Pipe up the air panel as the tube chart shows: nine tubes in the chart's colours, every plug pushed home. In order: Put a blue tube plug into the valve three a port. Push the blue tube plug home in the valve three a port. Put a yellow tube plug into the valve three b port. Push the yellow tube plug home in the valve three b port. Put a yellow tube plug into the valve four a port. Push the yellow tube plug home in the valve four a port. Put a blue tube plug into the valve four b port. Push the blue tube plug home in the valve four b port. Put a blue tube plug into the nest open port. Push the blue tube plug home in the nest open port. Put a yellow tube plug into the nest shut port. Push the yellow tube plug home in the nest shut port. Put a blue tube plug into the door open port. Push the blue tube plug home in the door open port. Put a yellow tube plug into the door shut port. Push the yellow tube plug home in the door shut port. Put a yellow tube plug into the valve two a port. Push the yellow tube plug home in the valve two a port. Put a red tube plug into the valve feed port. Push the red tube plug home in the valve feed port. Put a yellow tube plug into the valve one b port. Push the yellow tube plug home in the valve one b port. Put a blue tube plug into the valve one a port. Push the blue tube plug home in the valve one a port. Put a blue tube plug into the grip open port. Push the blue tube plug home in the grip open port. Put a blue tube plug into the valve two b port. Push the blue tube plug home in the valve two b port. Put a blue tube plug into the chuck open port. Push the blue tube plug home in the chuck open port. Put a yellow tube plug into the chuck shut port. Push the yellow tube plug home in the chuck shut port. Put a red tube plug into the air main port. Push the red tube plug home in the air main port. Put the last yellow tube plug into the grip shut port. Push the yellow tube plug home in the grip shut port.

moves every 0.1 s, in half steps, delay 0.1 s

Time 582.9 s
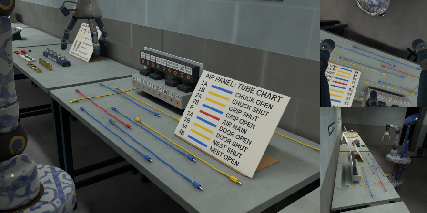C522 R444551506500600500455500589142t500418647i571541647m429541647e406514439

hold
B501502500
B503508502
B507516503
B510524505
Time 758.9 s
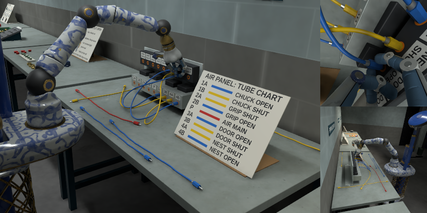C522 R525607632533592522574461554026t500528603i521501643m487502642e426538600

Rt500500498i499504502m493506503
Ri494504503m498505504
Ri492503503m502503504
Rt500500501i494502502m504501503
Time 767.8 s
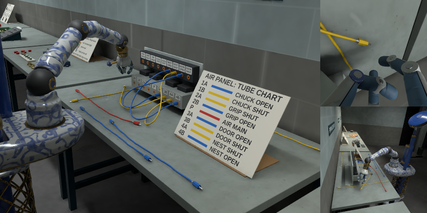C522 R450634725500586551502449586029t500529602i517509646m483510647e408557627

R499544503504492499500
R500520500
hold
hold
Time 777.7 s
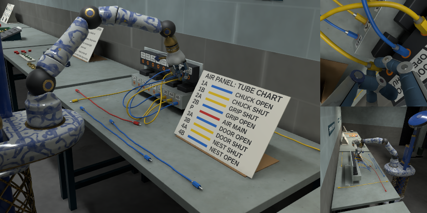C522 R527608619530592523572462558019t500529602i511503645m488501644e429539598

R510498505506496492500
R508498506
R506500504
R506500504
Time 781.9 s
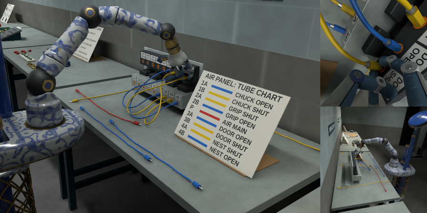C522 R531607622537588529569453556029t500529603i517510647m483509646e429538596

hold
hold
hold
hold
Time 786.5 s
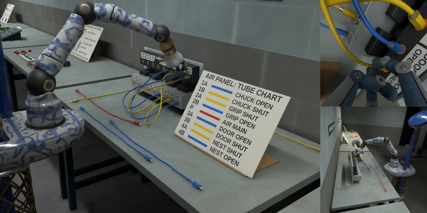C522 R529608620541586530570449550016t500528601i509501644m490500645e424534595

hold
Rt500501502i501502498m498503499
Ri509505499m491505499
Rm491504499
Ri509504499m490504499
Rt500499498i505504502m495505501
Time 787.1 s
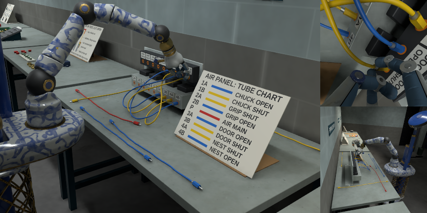C522 R528608620541586530570449550026t500529603i516505642m483504643e424534595

Ri501503503m500504502
Ri498503504m503503503
hold
hold
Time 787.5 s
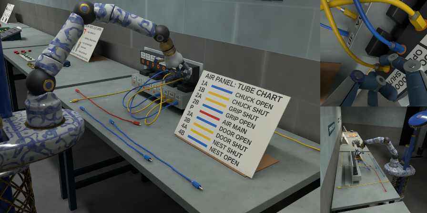C522 R528608620541586530570449550031t500528601i519509645m481509645e424534595

Rt500500501
Ri499500500m501500500
Rt500501501
hold
R500498500
R497482497
R489464493500502500500
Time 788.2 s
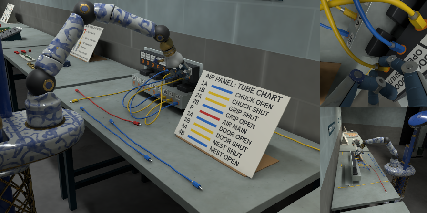C522 R528608620541586530570449550029t500529602i517510646m483509646e424534595

R474446481501508504500
R460440471503518509500
R454454465504534518500
R451472462505550526500
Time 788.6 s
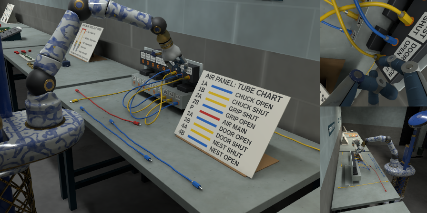C522 R522597616541587528576451543029t500529602i517510646m483509646e416528592

R448482461504558528500e467494516
R443486456503560527500e465496516
R440488455502560525500e465494514
R439490453502562523500
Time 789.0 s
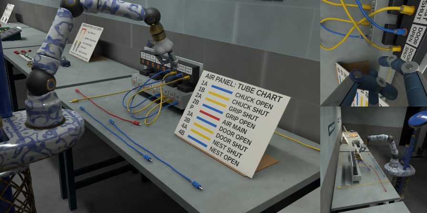C522 R511593607533593516594466506029t500529602i517510646m483509646e409526594

R437494452499564522500
R434498451496564520500
R438502456495564517500
R443506458494564515500e473514533
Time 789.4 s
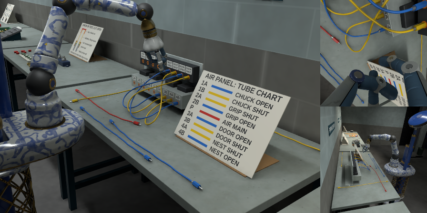C522 R499592598525597505593478469029t500529602i517510646m483509646e403525595

R445510462492564513500
R444512460491566511500
R443514458490566508500
R441516459487564506500
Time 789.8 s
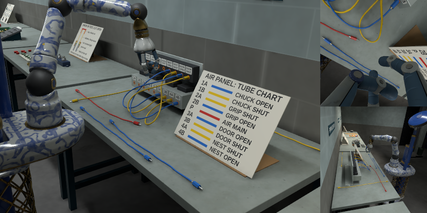C522 R486594588514599490567483428029t500529602i517510646m483509646e396528604

R439518460487564505500
R439518460484564503500
R441518457483564500500
R441520459482564498500
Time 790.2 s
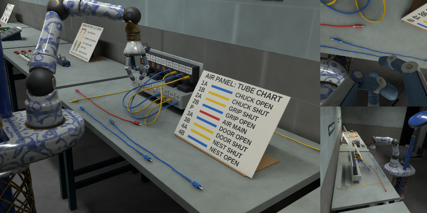C522 R473598579504597476529476407029t500529602i517510646m483509646e391535613

R446518461482558496500e491554554
R453514468483550495500e496550548
R466510476486536496500
R478508484491522499500
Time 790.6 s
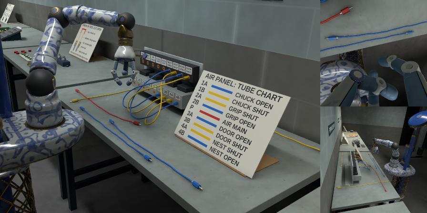C522 R464601572497594466495466406029t500529602i517510646m483509646e390543621

hold
hold
hold
R499500498 B500501500
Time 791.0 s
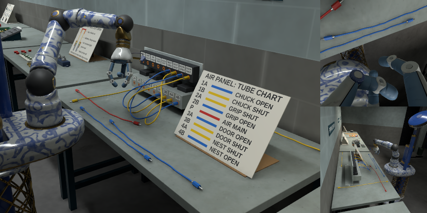C522 R461602570494593463486463408029t500529602i517510646m483509646e389546623

B500505500
B500510500
B500516500
B500521500
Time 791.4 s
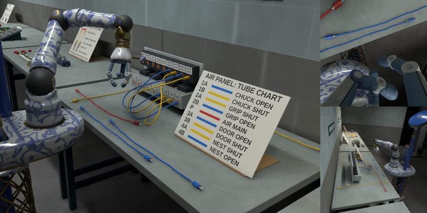C522 R459602572494593463486463408029t500529602i517510646m483509646e387546627

B500526500
B500530501
B500535501
B499540501
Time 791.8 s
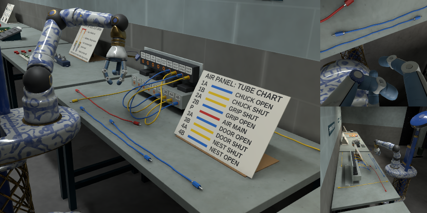C522 R453602581494593463486463408029t500529602i517510646m483509646e380546637

B499543500
B500546500
B500549501
B500552501
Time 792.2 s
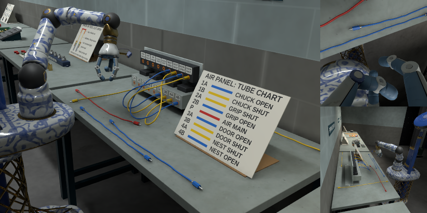C522 R442602596494593463486463408029t500529602i517510646m483509646e369546652

B499553501
B500555500
B500555500
B500555501
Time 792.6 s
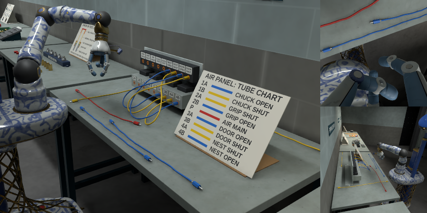C522 R431602612494593463486463408029t500529602i517510646m483509646e359546666

B499555501
B499554501
B499552501
B500550501
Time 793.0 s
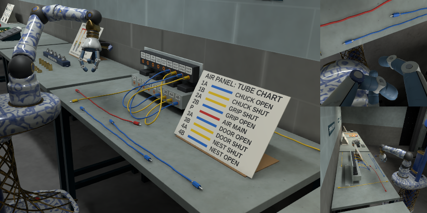C522 R415602633494593463487462408029t500529602i517510646m483509646e342546689

B500547500
B500544500
B500540501
B500536501
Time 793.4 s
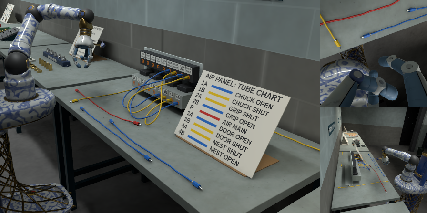C522 R404602649494593463487463408029t500529602i517510646m483509646e331546704

B499532500
B499528500
B500522500
B500517500
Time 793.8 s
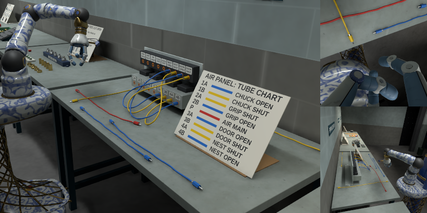C522 R396602659494593463487463408029t500529602i517510646m483509646e324546713

B500512500
hold
hold
hold
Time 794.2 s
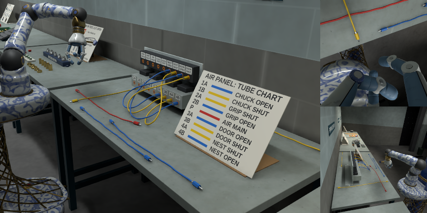C522 R394602663494593463487462408029t500529602i517510646m483509646e322546716

hold
hold
hold
R500512500499508503500
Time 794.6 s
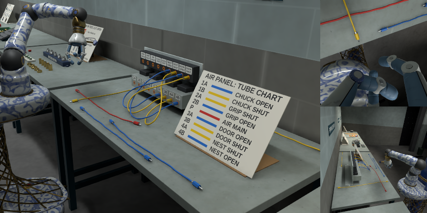C522 R394602662494593463487463408029t500529602i517510646m483509646e322546716

R498530501498518505500
R497556499496530506500
R496578499493542509500
R494590500489550510500
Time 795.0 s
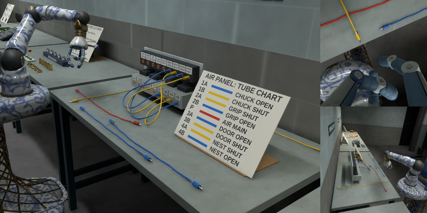C522 R394608662487592462477460411029t500529602i517510646m483509646e327550718

R494596500487552511500
R494596500485552512500
R494596500482550510500e567592517
R494588500481546511500
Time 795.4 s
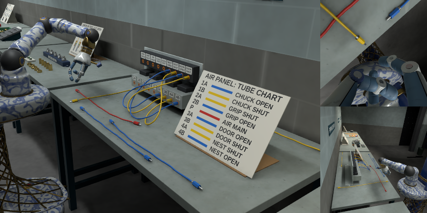C522 R392630663463585462449447433029t500529602i517510646m483509646e345570725

R494576500482538508500
R496554499487526505500
R497532499492516503500
R500514500496508501500
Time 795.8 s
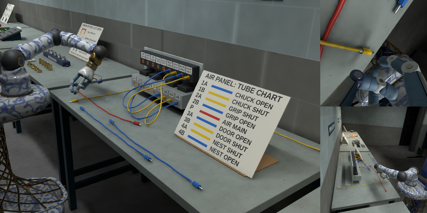C522 R390643663449577462439437453029t500529602i517510646m483509646e352581725

hold
hold
hold
R501508497510500486500
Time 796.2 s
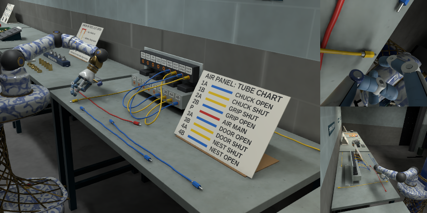C522 R390645663447576463437435456029t500529602i517510646m483509646e353583725

R503518497520502472500
R503526497524502466500e478470503
R503528497520502467500
R502522499514500478500
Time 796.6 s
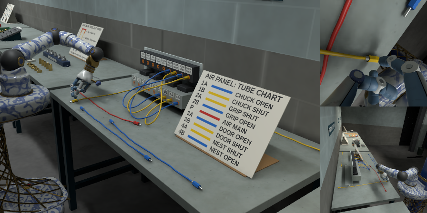C522 R391649662460587473428451451029t500529602i517510646m483509646e351579725

R502516499507500489500
R502508499502500495500
hold
hold
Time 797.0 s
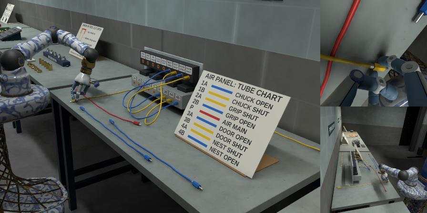C522 R392653663469593479423462448029t500529602i517510646m483509646e349577725

hold
Ri491495500m509495500
Ri483490492m517491492
Ri483490490m517490490
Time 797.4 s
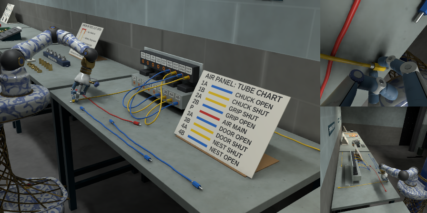C522 R392653663469593479423463448022t500529602i512506646m488506646e349576725

Ri482490488m519491488
R500502500i480494488m520494488
Ri479497487m521497487
Ri479498488m521498488
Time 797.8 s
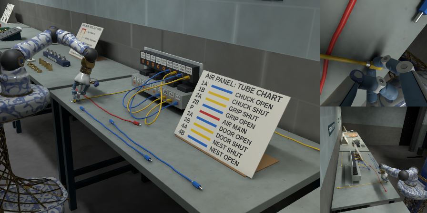C522 R392653663469593479423463448018t500529602i511501644m489501643e349576725

hold
Rt500499499
hold
hold
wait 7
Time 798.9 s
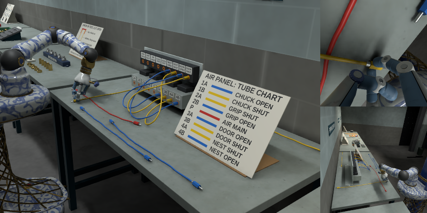C522 R392653663469593479423463448017t500528601i511501644m489501643e349576725

R500484500
R500464500500498500500
R504444499502484499500
R508436499504468499500e473462497
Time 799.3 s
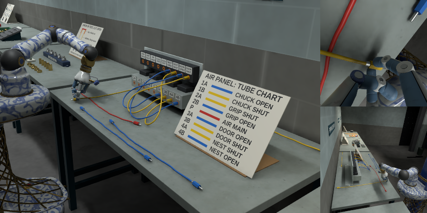C522 R392648662470593479424463447017t500528601i511501644m489501643e347572725

R514444497504448499500
R517458494504432499500
R525460481502424499500
R532456470503424501500
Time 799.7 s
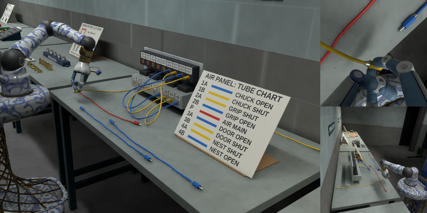C522 R395638662480594473445466423017t500528601i511501644m489501643e341565724

R529462469510424503500e493434467
R522472473517422507500e498424452
R522474471519422506500e502416438
R523470469517422505500e502414427
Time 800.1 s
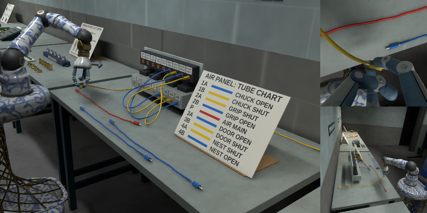C522 R401631656494596473495473404017t500528601i511501644m489501643e339551717

R525466464516422503500e502416419
R527466461513420500500e503420410
R530464458510420499500e498426403
R530464458509420497500e496432398
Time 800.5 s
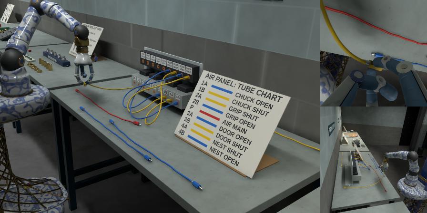C522 R407624649504599485549485414017t500528601i511501644m489501643e340534700

R530464458508420493500e493442394
R530464458505420490500
R530466458502420489500
R531468462500422487500
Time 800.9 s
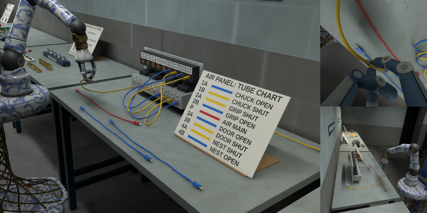C522 R413617641515599497588485454017t500528601i511501644m489501643e339521678

R529472469499422485500
R528478476498422482500
R528484482495422479500
R531492491495426479500e514502480
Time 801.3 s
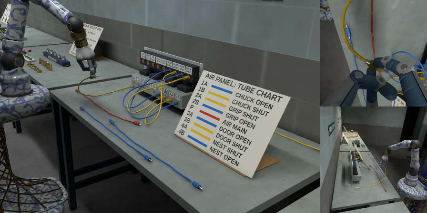C522 R420610634526596509595473515017t500528601i511502644m489501643e337516658

R555510519495444487500e556518521
R580532548498464494500e588534546
R586552572499476498500e591542549
R579560581500482500500
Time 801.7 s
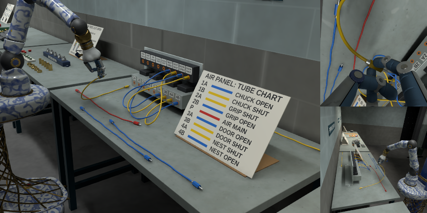C522 R431612638529594517582466547017t500528601i511502644m489501643e348520662

R578558583500488500500
R586556582498492501500
R594554575497496503500
R596550570497500503500e577580545
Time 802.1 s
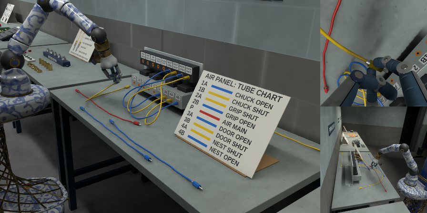C522 R448624655526595519577468555017t500528601i511501644m489501644e364530671

R587550563497500503500
R573546553
R551536537
R531524523
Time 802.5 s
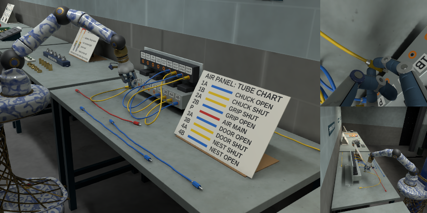C522 R467635668522596517578472557017t500528601i511501644m489501643e380549679

R515512512
hold
hold
hold
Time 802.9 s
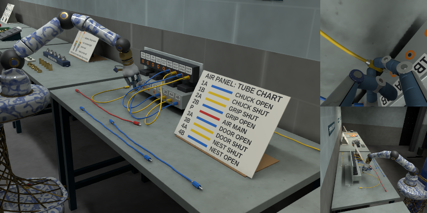C522 R470638671523596517578471556017t500528601i511501644m489501643e382550679

hold
hold
hold
hold
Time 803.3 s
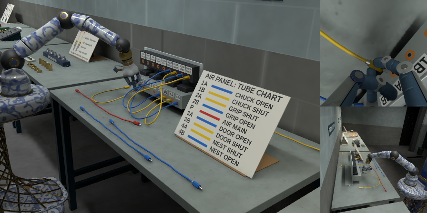C522 R470638671524596517578471556017t500528601i511501644m489501643e381550679

R506498504498500505500
R513498508494500508500
R517500511493500509500
R514500510494500508500
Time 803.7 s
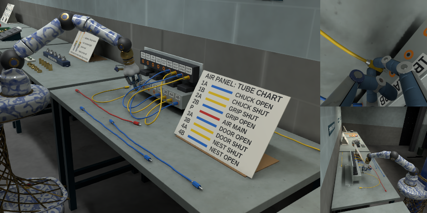C522 R471637671521597515578474557017t500528601i511501644m489501643e383553679

R511498509
R508500506
R506500504
R506500504
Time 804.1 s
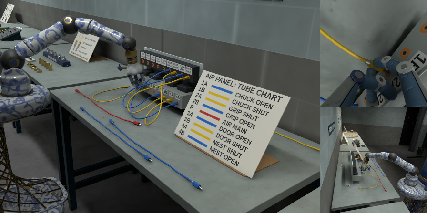C522 R473637673517598513579479557017t500528601i511501644m489501643e386557680

hold
hold
hold
hold
